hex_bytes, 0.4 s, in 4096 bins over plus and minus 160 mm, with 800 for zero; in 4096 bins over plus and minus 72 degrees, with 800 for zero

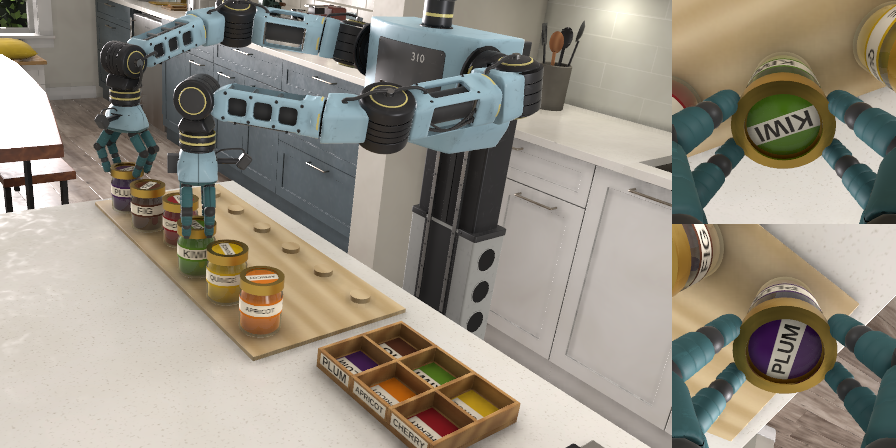R -397 473 1367, 0 100 0, -95 0 30, 52, tips 19 -33 130, 19 35 131, -19 35 131, -19 -34 131. L -202 473 1102, 0 100 0, 23 0 -97, 53, tips 19 34 130, 19 -35 131, -19 -34 131, -19 34 131. Base. Camera 576, 3 38 92, 100 -9 0

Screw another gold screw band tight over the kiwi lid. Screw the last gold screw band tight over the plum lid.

80C8088067FE800D58AA68008008008008008008008008008008008007FA7FB8068027FCD57A9E800800800800800800800800800800800800800800800
